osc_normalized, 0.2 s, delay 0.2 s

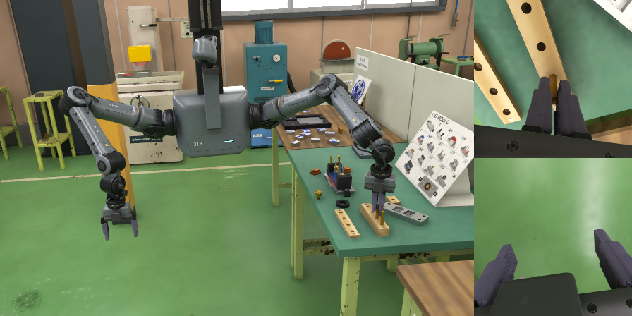R 363 -393 782, 0 0 -100, 0 -100 0, 94. L 565 519 895, 0 0 -100, 57 82 0, 10. Base. Camera 1716 -105 1574, -93 11 -36, 14 99 -4

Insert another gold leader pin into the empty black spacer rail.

[0.000, 0.000, 0.000, 0.000, 0.000, 0.000, -1.00, 0.000, 0.000, 0.021, 0.000, 0.000, 0.000, 1.00, 0.000, 0.000, 0.000]
